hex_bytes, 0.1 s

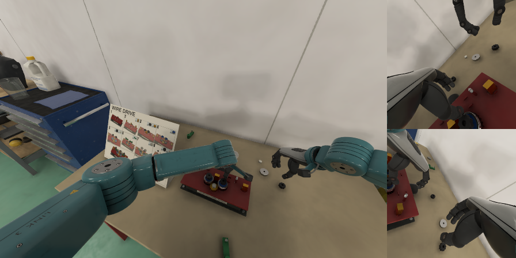R 329 438 316, 0 100 0, -11 0 99, 32, tips 15 23 124, 24 71 125, 6 70 125. L 147 492 351, 0 100 0, -48 0 -88, 51, tips 15 -17 124, 24 -84 126, 6 -84 126. Base. Camera 600, 0 61 79, 100 0 0

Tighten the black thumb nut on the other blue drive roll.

800800800800800800A9B80080080080080080080080080081F83280180080080065F8068197FF800800800800800800800800800
